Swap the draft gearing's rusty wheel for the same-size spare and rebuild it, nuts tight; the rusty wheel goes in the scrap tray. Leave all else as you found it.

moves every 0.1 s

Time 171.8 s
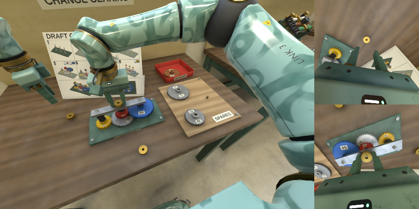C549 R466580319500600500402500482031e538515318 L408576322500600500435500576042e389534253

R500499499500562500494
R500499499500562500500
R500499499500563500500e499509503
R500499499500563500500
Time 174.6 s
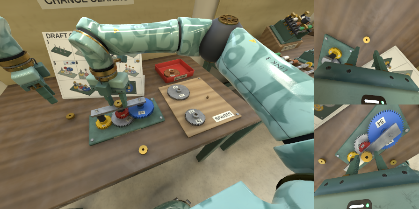C549 R466580319500600500600500496043e539525320 L408576322500600500435500576042e389534253

R501499500500438500500
R501499499500438500500
R500499499500438500500
R500499500500438501500
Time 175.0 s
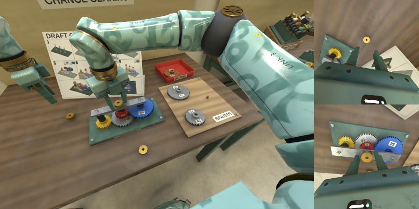C549 R466580319500600500566500575043e539521319 L408576322500600500435500576042e388534253

R500499500499438501500
R501499500499438500500
R500499499500438500500
R500499499500438501500
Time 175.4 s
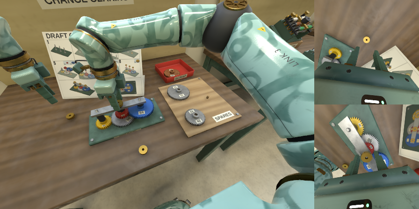C549 R466580319500600500482500598043e538518319 L408576322500600500435500576042e389534253

R501500499500437501500
R501499500500438500500
R500499500500438500500
R500499499499437500500
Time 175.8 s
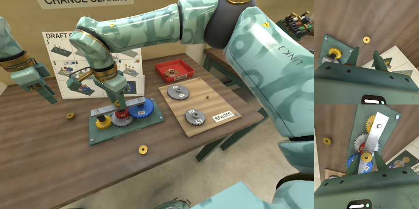C549 R466580319500600500412500547043e538516318 L408576322500600500435500576042e389534253

R500499499499437500500
R500499499500438500500
R500500499500438501500
R501500499500441501500
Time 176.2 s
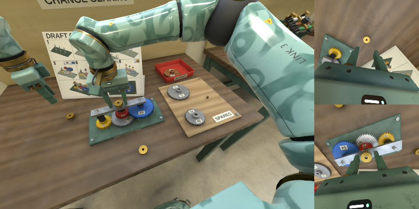C549 R466580319500600500408500460043e538514317 L408576322500600500435500576042e389534253

R501499500500462500500
hold
hold
hold
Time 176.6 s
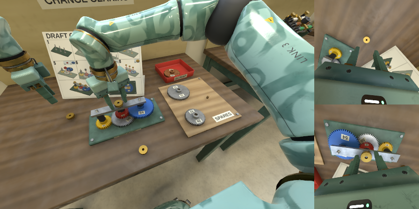C549 R466580319500600500427500432043e538514317 L408576322500600500435500576042e389534253

R500500499500523500472
R500500499500545500500
R500500499500555500500
R500499499500555500500e501508503
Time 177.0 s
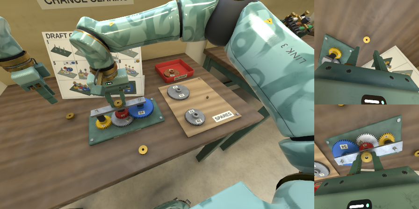C549 R466580319500600500403500477030e538515317 L408576322500600500435500576042e388534253

R500499499500556500500
R500499499500556500500
R500499499500556500500
R500499499500556500500
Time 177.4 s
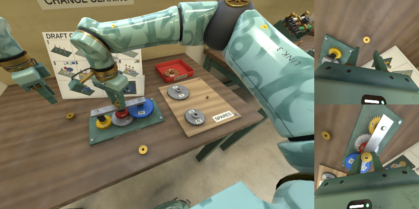C549 R466580319500600500416500554030e539518319 L408576322500600500435500576042e388534253

R500499499500556500500
R500499499500556500500
R500499499500556499500
R500499499500556499500
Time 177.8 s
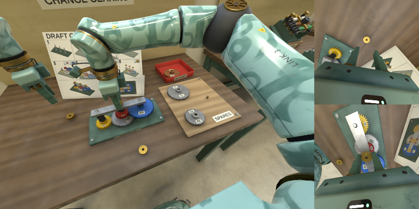C549 R466580319500600500481500598030e539519319 L408576322500600500435500576042e388534253

R499499499500556500500
R499499499501556500500
R499499499501556500500
R500499499500556500500
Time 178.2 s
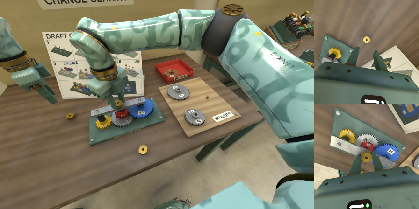C549 R466580319500600500558500581030e539521320 L408576322500600500435500576042e388534253

R500499499500556500500
R500499499501556500500
R500499499501556500500
R500499499500556500500
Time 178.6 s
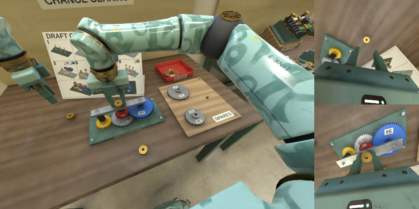C549 R466580319500600500599500514030e539524320 L408576322500600500435500576042e388534253

R500499499500556500500
R500499499500556500500
R500499499500556499500
R500499499500555500500e497511501
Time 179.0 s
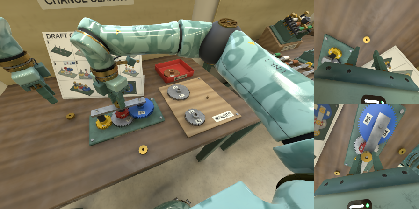C549 R466580319500600500578500438030e539527321 L408576322500600500435500576042e388534253

R500499499500556500500
R500499499500556500500
R500499499500498500500
hold
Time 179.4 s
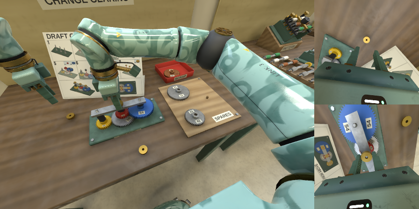C549 R466580319500600500539500408032e539530321 L408576323500600500435500576042e389534253

hold
hold
hold
hold
R501499499500500500513
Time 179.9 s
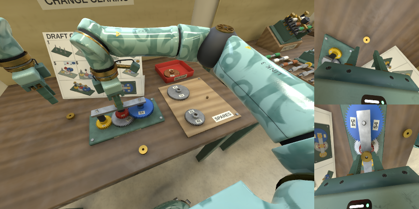C549 R466580319500600501551501414030e539530321 L408576323500600500435500576042e389534253

hold
hold
hold
R500498500
R501490499500498500500
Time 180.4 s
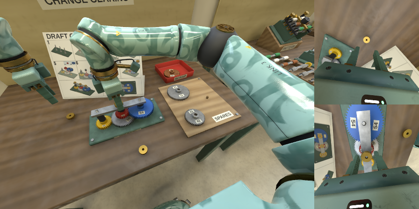C549 R466580319500600500551500414043e539529321 L408576323500600500435500576042e389534253

R503482496500493500500
R508482488499476500500
R514488480499458500500
R518495475500448500500
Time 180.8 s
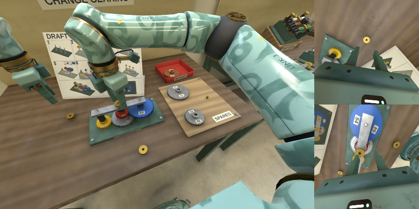C549 R471574314500600500582500443043e542524321 L408576323500600500435500576042e389534253

R519498473500445500500
R519499473499444500500
R520499473499444500500
R519499473500444500500
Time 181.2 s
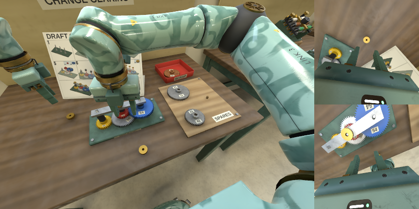C549 R479574303500600500598500520043e548520322 L408576323500600500435500576042e389534253

R519499473500444500500
R519499473499444500500
R518500474499444500500
R516504477499444500500
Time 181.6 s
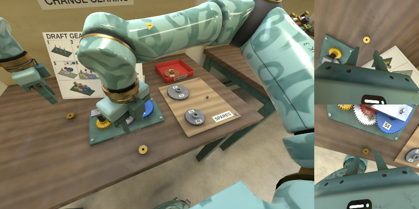C549 R486574292500600500553500585043e552517321 L407576323500600500435500576042e388534253

R514509480499444500500
R511515485499444500500
R508519490500444500500
R504524494500444500500
